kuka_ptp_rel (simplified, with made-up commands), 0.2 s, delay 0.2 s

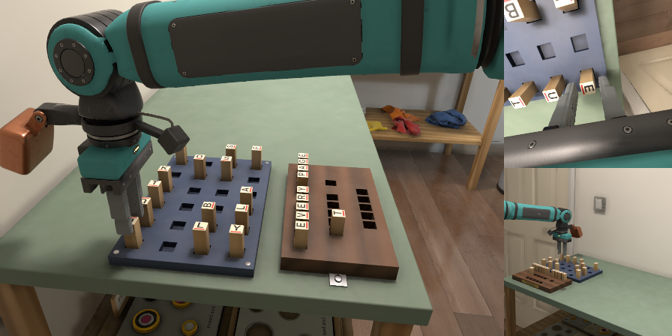R joints -38 30 69 0 81 -11, 757 549 48, 0 0 -100, -76 65 0, 30. Camera 299 656 371, 72 -49 -49, -56 -83 1

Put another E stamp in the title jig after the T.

; hold
